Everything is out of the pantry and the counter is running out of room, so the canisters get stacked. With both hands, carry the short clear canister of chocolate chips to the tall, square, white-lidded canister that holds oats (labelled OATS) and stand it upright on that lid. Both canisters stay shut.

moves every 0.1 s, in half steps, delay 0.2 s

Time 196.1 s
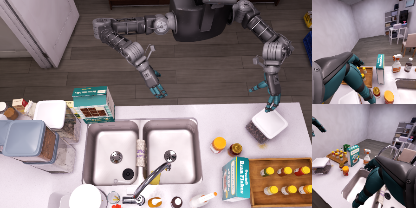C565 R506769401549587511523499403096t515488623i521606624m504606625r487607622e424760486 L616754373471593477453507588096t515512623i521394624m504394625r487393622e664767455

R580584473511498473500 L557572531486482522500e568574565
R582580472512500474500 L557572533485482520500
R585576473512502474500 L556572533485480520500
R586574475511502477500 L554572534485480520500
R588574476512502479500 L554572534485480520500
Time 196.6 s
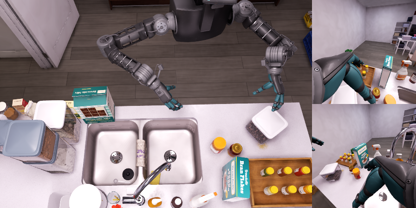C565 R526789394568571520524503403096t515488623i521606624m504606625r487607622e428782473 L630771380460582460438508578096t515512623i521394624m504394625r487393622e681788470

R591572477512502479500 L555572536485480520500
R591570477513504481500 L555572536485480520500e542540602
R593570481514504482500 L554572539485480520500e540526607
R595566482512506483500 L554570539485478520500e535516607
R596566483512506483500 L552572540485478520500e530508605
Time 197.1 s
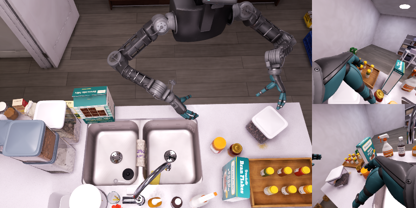C565 R549806388580555525524510403096t515488623i521606624m504606625r487607622e440803462 L643789388455568442424505565096t515512623i521394624m504394625r487393622e693802493

R595564486512506483500 L550572540484478518500
R596564488513506485500 L548574541484480518500
R599562489513508485500 L547574540485480520500
R600560488514508487500 L547576540486478522500
R600560491512510488500 L545580539488478521500e500496571
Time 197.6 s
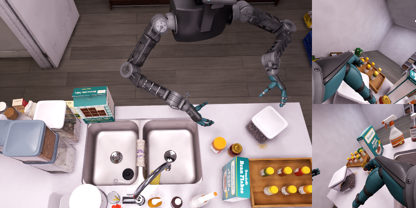C565 R574822385588540527522518404096t515488623i521606624m504606625r487607622e458819455 L655806398457551426413499550096t515512623i521394624m504394625r487393622e700803519

R600560492512510488500 L541586536488480521500e489518565
R600560497512510488500 L537590531486482522500e460568565
R601558499513510490500 L531594528487482524500e422620570
R599556500513512490500 L523598525489482523500e389640570
R602556501513514490500 L514602520490484520500e383624557
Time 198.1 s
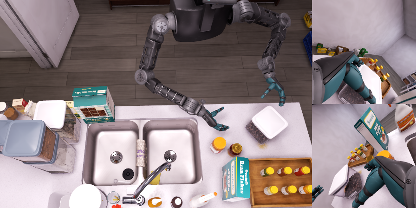C565 R599837383593527524517526405096t515488623i521606624m504606625r487607622e479831453 L666825407463534414407487535096t515512623i521394624m504394625r487393622e698807537

R599556504514512491500e595524513 L505598515490488520500e391596540
R591548506512512492500e582514510 L495588509492490519500e394580528
R575538504510510493500 L488572503492492517500
R554530506507508497500 L487554500494496512500
R536520505505506497500 L491534500496498506500
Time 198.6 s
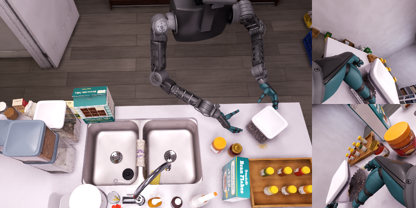C565 R623849384597517517510536407096t515488623i521606624m504606625r487607622e501837455 L668848410468520407407473526096t515512623i521394624m504394625r487393622e671835550

R519508502 L497516499
hold
hold
R500500500
hold
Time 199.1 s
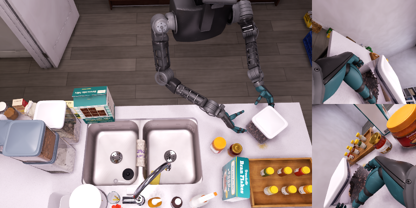C565 R630853384598515515508538408096t515488623i521606624m504606625r487607622e510839457 L666854410469517407408470525096t515512623i521394624m504394625r487393622e661841551

hold
R506502495 L503500492
R516502486 L510502484
R527504474 L519504471
R535504466 L525506459
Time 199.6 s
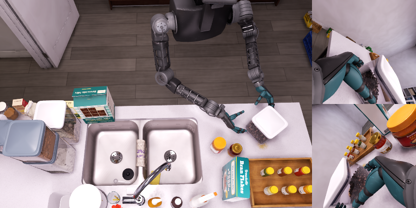C565 R630853384598515515508538408096t515488623i521606624m504606625r487607622e510839457 L666854409469517407408470525096t515512623i521394624m504394625r487393622e661841550

R542508462 L525508450e519502451
R547508464e551452458 L524508447
R547508473e545450459 L515506451
R539506484e536458470 L501504460501500502500
R528504498e526476485 L488504470
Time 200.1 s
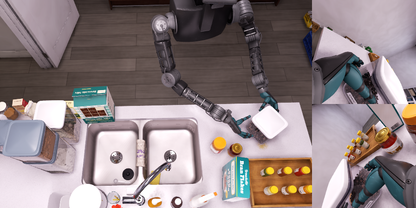C565 R640855376598514515509538408096t515488623i521606624m504606625r487607622e520831450 L672856399469517407408470525096t515513623i521394624m504394625r487393622e665841541

R523500507e517488494 L483502477t502494502
R521500512e511496499 L480498481500500500500t503493503
R518500516e509498500 L480498485t503492503
R520500519500498500500 L481498487498502501500t503492503
R525500524m499497501 L473498486t503492503
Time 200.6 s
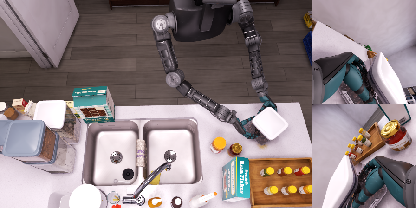C565 R647855376598515514508538408096t515488623i521607624m505608625r487607622e526825445 L669856393467517407409470526096t513516622i521394624m504392625r487393622e664843534

R526500527502494499500i499497501m499494502 L471500485i500503501m500505501
R528498531i499495502m498492502e507494497 L468500484499504503500t503494502i500506502m500508502r500503501
Ri499493503m498490503r499496502 L471500485i499509503m499511503r500505502
R523498529i498491503m497488503r499494502 Li499512504m499514504r499508503
R521498530i498490504m497486504r499493502 Li499514506m499516505r499509503
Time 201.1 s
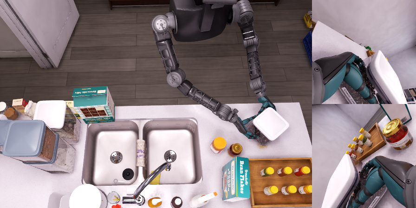C565 R648856377598516512506537407096t515488623i522612622m506614623r488611620e528825446 L667856392469518406408471525096t515511623i522386621m505384622r488387620e661844533

Ri498489504m497485504r499492502 L473498486496510506500i498515506m499518505r499510503
Ri498488504m497484504r499492502 L473498486i498517506m499519505r499511503
Ri498488504m497483504r499492503 Li498518506m499521505r499512503
Ri498487504m497482504r499492503 Li499519507m499522505
Rm497482504 Li499520506m499523504r500512504
